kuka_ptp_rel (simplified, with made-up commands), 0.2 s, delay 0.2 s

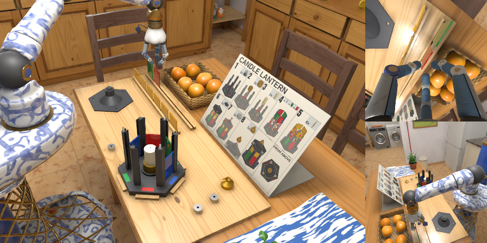R joints -24 57 -57 75 47 73 -9, 614 -69 143, 0 0 -100, 90 -43 0, 25, tips 0 -21 146, 18 10 147, -18 10 146. Torso joints 500. Base. Camera -291 -900 763, 63 47 -61, 62 -79 3

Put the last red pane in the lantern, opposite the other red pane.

PTP_REL {A1 0.36, A2 0.94, A3 0.78, A4 0.03, A5 0.49, A6 -1.06, A7 -0.11}
GRIP(17.0)
SET_thumb({thumb_x 0.0, thumb_y 4.3, thumb_z 0.0})
SET_index({index_x -3.7, index_y -2.2, index_z -0.1})
SET_middle({middle_x 3.2, middle_y -2.7, middle_z -0.1})
